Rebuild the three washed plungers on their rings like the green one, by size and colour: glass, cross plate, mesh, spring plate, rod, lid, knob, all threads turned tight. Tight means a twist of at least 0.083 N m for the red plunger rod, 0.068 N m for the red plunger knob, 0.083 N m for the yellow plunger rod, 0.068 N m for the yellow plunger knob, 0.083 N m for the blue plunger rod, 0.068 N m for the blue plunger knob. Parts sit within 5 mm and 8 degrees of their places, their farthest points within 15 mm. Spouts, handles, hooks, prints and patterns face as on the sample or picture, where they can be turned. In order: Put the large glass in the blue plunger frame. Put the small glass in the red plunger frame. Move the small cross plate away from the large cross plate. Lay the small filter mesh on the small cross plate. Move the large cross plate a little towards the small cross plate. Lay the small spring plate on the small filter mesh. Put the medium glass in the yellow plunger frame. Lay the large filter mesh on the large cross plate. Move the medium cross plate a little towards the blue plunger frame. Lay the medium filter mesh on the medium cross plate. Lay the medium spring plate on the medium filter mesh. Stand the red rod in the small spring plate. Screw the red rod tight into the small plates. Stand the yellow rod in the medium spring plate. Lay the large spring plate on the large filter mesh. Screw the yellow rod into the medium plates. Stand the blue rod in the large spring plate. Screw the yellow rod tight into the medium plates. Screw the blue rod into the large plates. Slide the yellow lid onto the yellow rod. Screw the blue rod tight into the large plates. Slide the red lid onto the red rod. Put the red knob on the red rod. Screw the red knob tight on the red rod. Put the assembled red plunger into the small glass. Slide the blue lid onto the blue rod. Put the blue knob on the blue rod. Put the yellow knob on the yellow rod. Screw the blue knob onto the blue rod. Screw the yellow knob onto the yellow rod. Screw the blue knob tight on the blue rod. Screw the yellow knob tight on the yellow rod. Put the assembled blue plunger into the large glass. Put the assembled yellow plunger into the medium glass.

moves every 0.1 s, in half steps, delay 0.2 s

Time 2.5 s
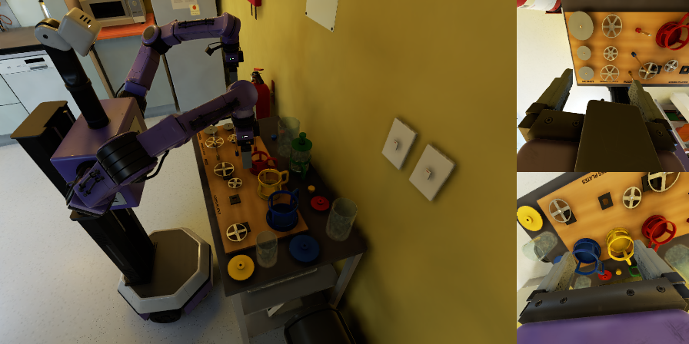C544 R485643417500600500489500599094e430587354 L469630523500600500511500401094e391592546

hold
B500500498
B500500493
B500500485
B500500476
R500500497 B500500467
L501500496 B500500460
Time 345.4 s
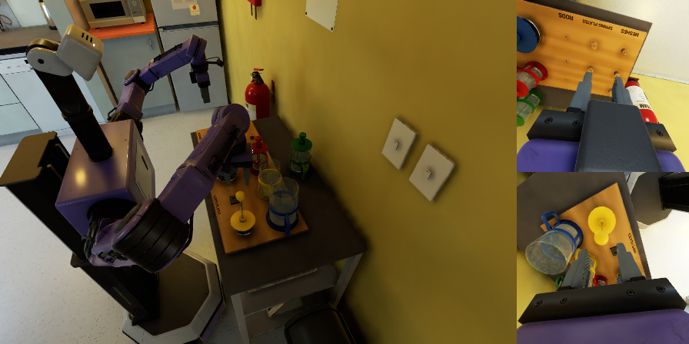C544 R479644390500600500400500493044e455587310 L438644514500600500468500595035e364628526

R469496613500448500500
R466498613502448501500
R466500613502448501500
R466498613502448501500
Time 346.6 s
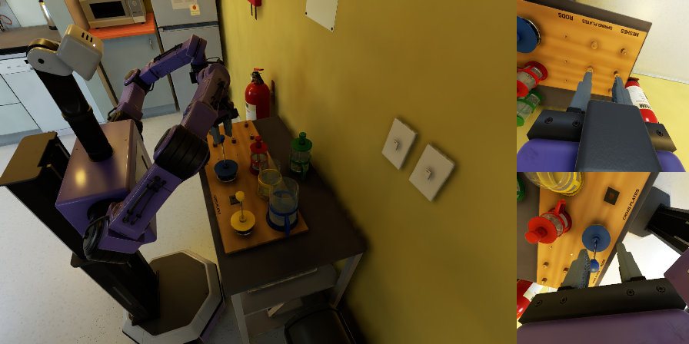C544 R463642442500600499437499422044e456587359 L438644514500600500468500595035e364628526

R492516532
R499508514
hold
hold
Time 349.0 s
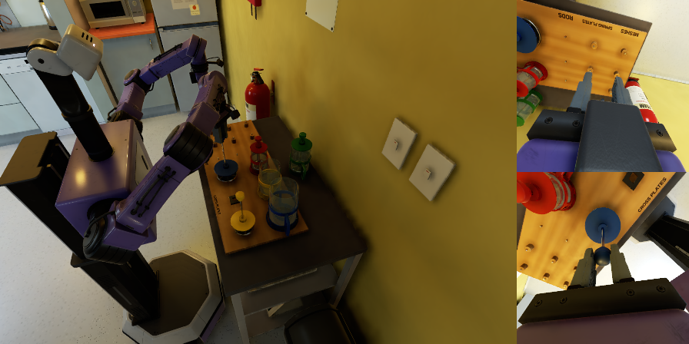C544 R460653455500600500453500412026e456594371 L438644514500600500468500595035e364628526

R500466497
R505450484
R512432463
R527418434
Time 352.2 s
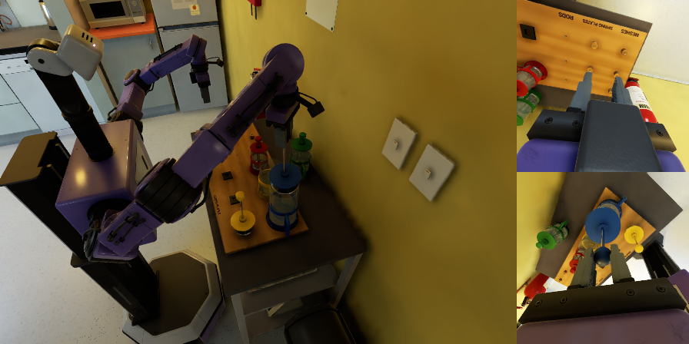C544 R513611394507599513453515413026e458584329 L438644514500600500467500594035e364628526

R495516493
R493510489
R493504487
R493500487
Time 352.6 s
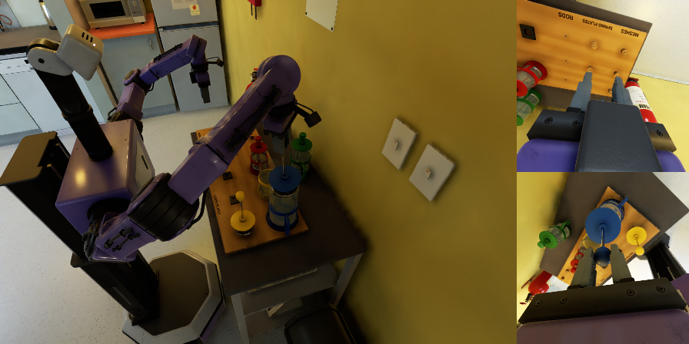C544 R512614392509598516454519413026e457585321 L438644514500600500467500594035e364628526

R495504491
R497510498
R502516504497500500500
R507520511495500503500
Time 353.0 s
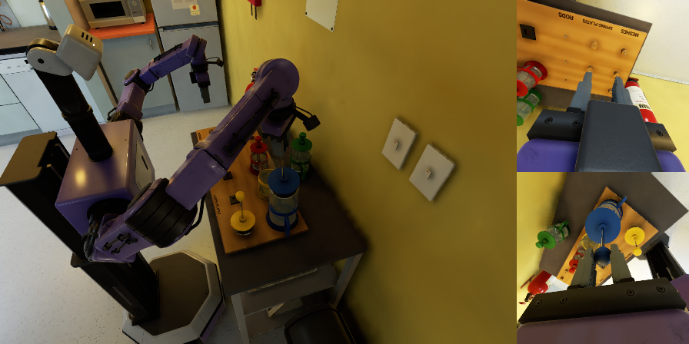C544 R511614390509598517454519413026e457586318 L438644514500600500467500594035e364628526

R514516521487498507500
R518518532481498511500
R523520542476500514500
R525522543473500514500
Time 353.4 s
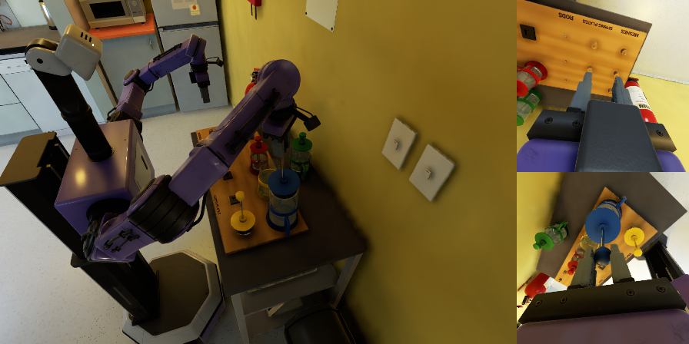C544 R512616392507599514454515413026e458586320 L437644514500600500467500594035e364628526

R521518532
R513514518488500506500
hold
hold
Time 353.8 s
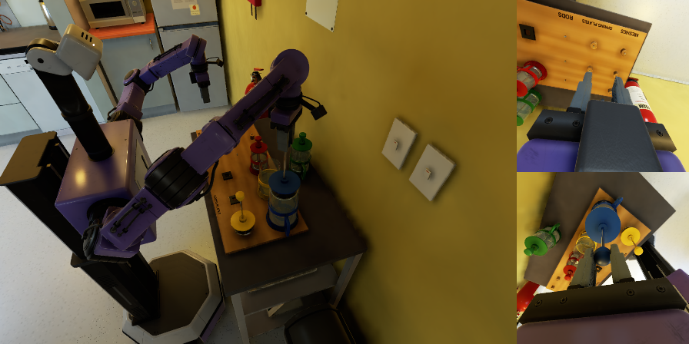C544 R515617398501600501453501412026e460585337 L438645514500600500467500594035e364628526

hold
R503510500
R503514500
R503522500
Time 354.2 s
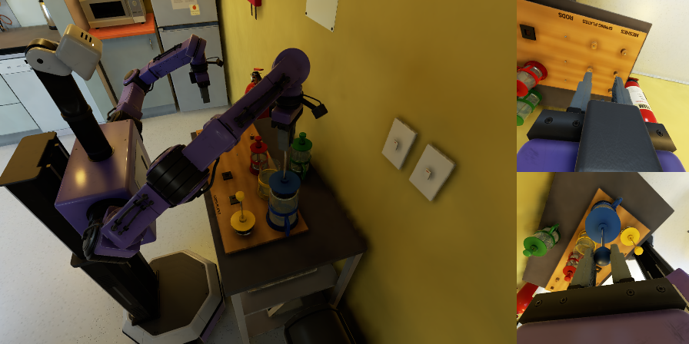C544 R515617398500600500453501412026e460585340 L438644514500600500467500594035e364628526

R503534500
R504544498
R506556499
R508570499
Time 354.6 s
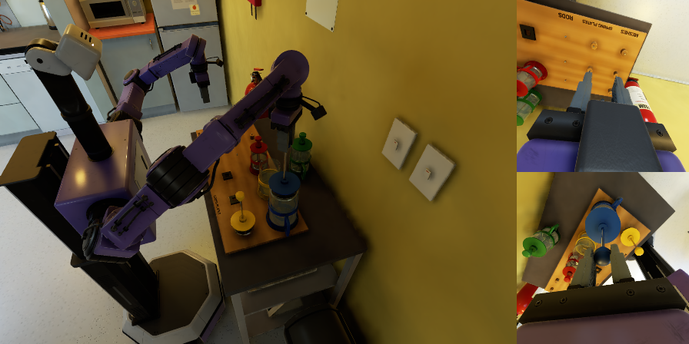C544 R515619398501600500453501412026e460586339 L437644514500600500467500594035e364628526

R507582501
R503588502
R500590503
R497590500
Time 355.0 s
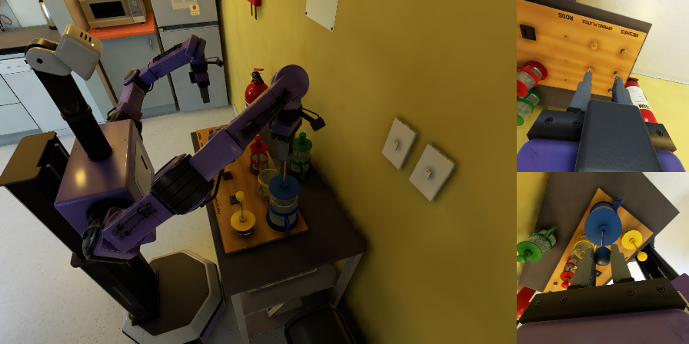C544 R515628398501600500453500412026e462588336 L437644514500600500467500594035e364628526

R498590496
R502590494
R504584495
R506576499
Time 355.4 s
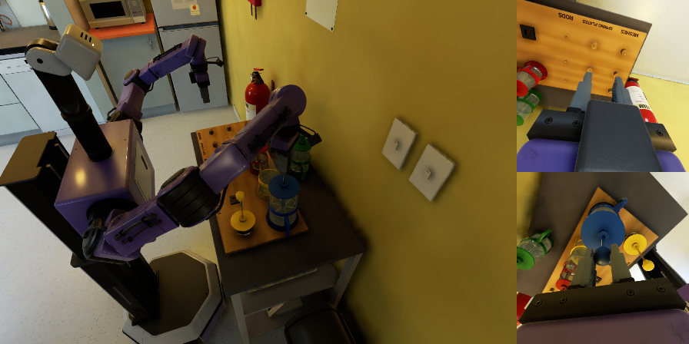C544 R515640398501600500453501412026e465592331 L437644514500600500467500594035e364628526

R504564501
R502552501
R501540498
R501528498 L503500500
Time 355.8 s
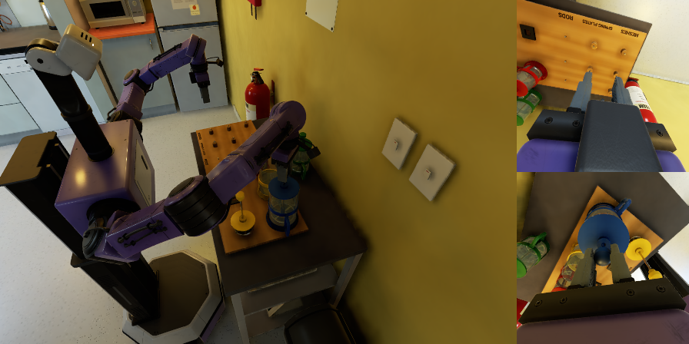C544 R515649398501600500453501412026e468595329 L437644514500600500467500594035e364628526

hold
hold
R501508498
R498502499
R498500499
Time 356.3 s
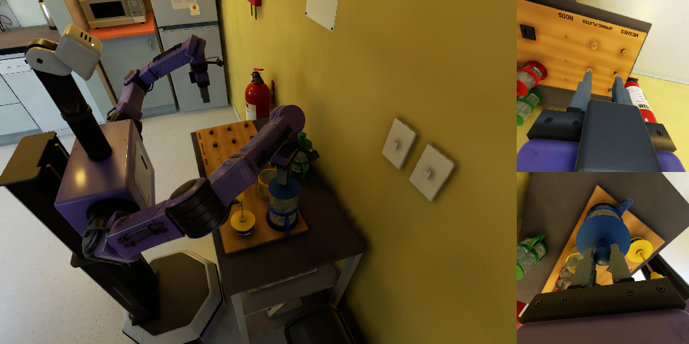C544 R515651398501600500453501412026e468596329 L437644514500600500467500594035e364628526

R498502499499500502510
R498502499499500502509
hold
hold
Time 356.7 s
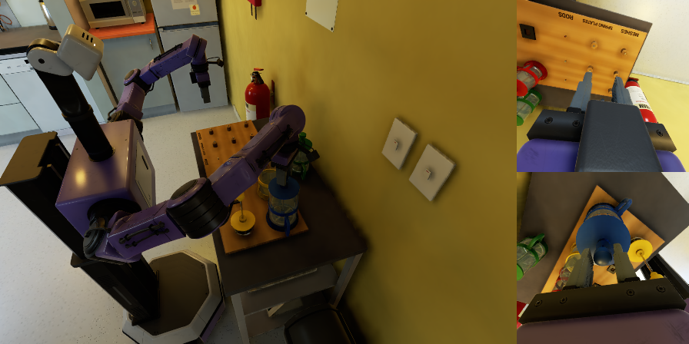C544 R515652398500600500453500412036e468596328 L438644514500600500467500594035e364628526

hold
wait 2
R500486500 L504492488500496500509
R498470496 L510484472500492500500
R494446482501496498500 L519480438500480500500
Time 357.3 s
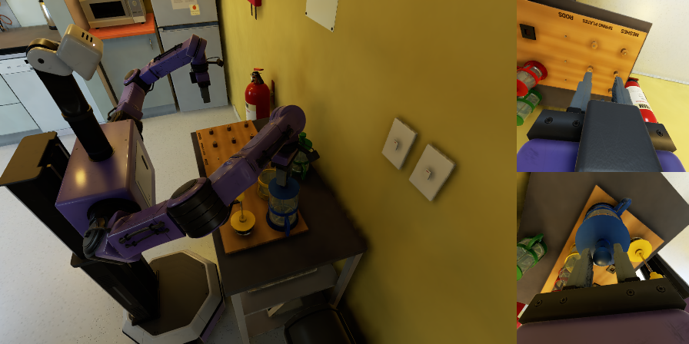C544 R515652398500600500453500412035e468596329 L438644514500600500467500594035e364628526

R488432460500492500540 L528484407500470500500e545472498
R477440426500486500540 L535492379500458500500e561466495
R468460395500480500540 L540498366500454500500
R462484375502476501520 L544504358500452500500
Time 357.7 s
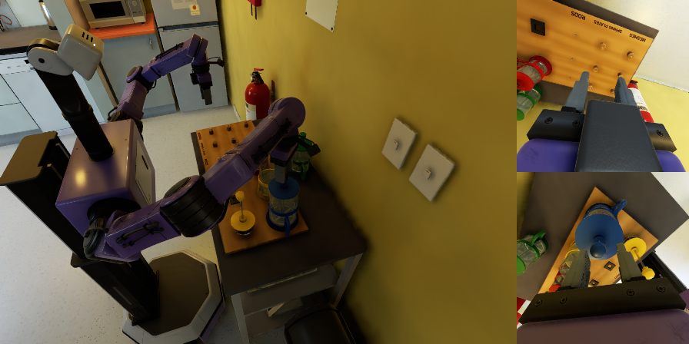C544 R514644395500600500455500411060e466594327 L441642505500600500457500590044e368625526

R458498367502474501500 L545506357498452499500
R455506364499474502500 L545508354498450499500
R455510364499474502500 L544510356498450499500e593450464
R455512364499474502500 L544510356498450499500e597448455
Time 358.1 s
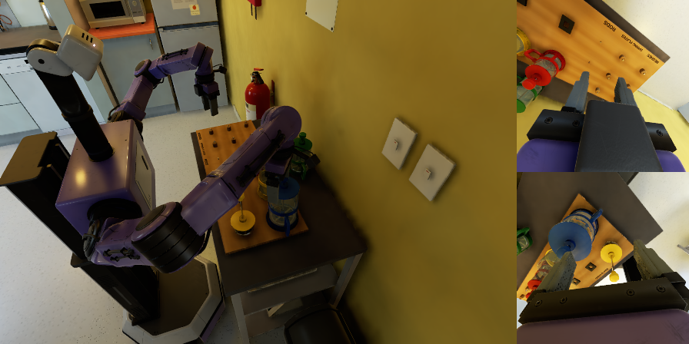C544 R509640376500600501467501406094e460592311 L448642483499600501435499576044e380618524

R455512364499474502500 L545510357498450499500e598448445
R458514364499474502500e437566396 L545508357498450499500e596446434
R456514365499474502500e443590401 L545508357498450499500e594448424
R458512369499474502500e451606410 L544508356498450499500e591450414
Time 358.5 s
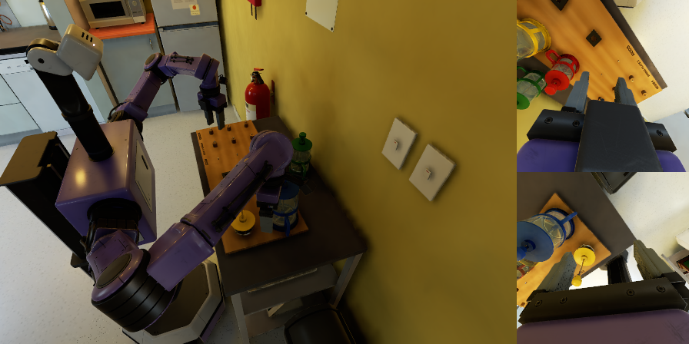C544 R502642355501600501480501402094e450598292 L456644460499600500417499555044e395609518

R461510379499476502500e457608425 L545508357500450497500e586452405
R469508404499482502500e466592447 L545508357498452499500e581454396
R477508433499488502500e478568467 L545510357498452499500e574458388
R486504463 L545510357498450499500e568464380
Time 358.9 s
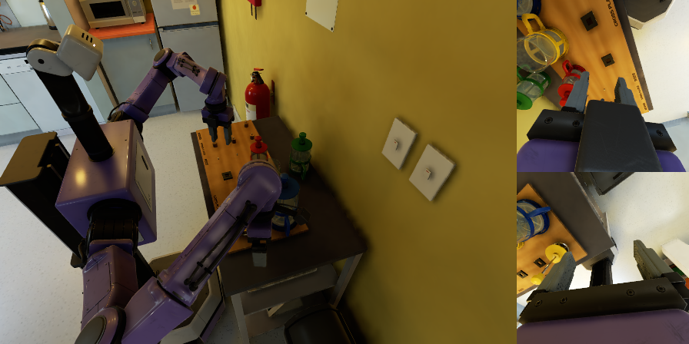C544 R496643334500600501494501400094e442613277 L463645438499600501405499531044e410601505

R494504482497496500500 L545510357498450499500e561468372
L545508357500450497500e553476366
L544508358500450497500e546482363
L543514363500452497500e539494365
